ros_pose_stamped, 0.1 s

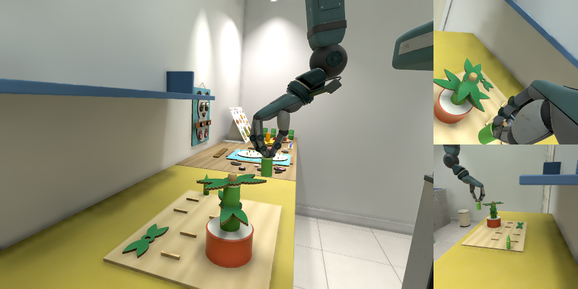R 442 -13 211, 1 5 -100, 99 -15 0, 1, tips 15 38 124, 24 52 125, 5 56 125. Camera 563 521 324, 0 -98 -19, -100 -1 4
pose: {position: {x: 0.4420, y: -0.0125, z: 0.2110}, orientation: {x: -0.757, y: -0.653, z: -0.020, w: 0.015}}
gripper: {position: 0.0009}
thumb: {thumb_x: 0.0146, thumb_y: 0.0383, thumb_z: 0.1239}
index: {index_x: 0.0239, index_y: 0.0524, index_z: 0.1250}
middle: {middle_x: 0.0055, middle_y: 0.0560, middle_z: 0.1249}

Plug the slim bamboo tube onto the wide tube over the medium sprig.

pose: {position: {x: 0.4614, y: 0.0062, z: 0.2539}, orientation: {x: -0.739, y: -0.673, z: -0.020, w: 0.016}}
gripper: {position: 0.0000}
thumb: {thumb_x: 0.0170, thumb_y: 0.0556, thumb_z: 0.1171}
index: {index_x: 0.0218, index_y: 0.0446, index_z: 0.1216}
middle: {middle_x: 0.0055, middle_y: 0.0470, middle_z: 0.1209}
